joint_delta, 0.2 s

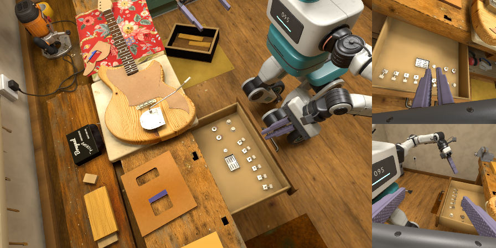R joints 75 45 -37 90 -42 91 -40, 404 -105 418, -27 89 -37, 96 25 -9, 128. L joints 80 103 -62 129 -81 63 51, 423 362 260, 61 -24 -76, 22 -86 45, 11. Torso joints 200. Camera 733 645 1124, -6 -46 -88, -91 38 -13

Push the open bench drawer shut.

R500500500501500500500500 L512558446531463514419496
